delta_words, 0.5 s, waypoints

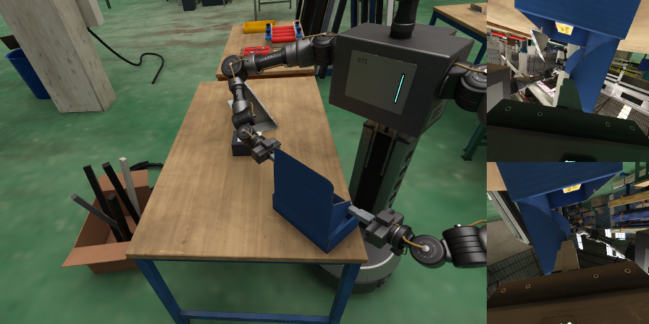R 90 674 753, 62 14 -77, 78 0 62, 0. L 271 673 527, -61 14 78, -78 0 -62, 0. Base. Camera 1633, -6 65 76, 100 9 0

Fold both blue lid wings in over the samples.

R left 24 away 19 tipaway 0 L right 13 near 27 tipaway 0 B500500500
